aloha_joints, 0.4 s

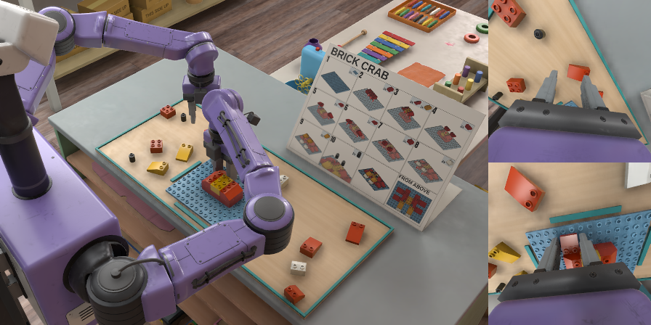R joints 89 14 95 85 -53 -116 -77, 498 16 33, 0 0 -100, 11 -99 0, 38. L joints 124 31 50 84 96 89 60, 567 190 69, 0 -1 -100, 74 -67 1, 46. Torso joints 603. Base. Camera -112 -772 1004, 47 55 -68, 76 -65 0
[2.171, 0.541, 0.872, 1.475, 1.676, 1.551, 1.051, 0.49, 1.558, 0.247, 1.653, 1.480, -0.922, -2.020, -1.346, 0.41, 0.603, 0.000, 0.000, 0.000]

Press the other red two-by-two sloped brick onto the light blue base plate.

[2.172, 0.542, 0.872, 1.476, 1.676, 1.551, 1.052, 0.49, 1.590, 0.246, 1.655, 1.477, -0.883, -2.038, -1.336, 0.41, 0.603, 0.000, 0.000, 0.000]
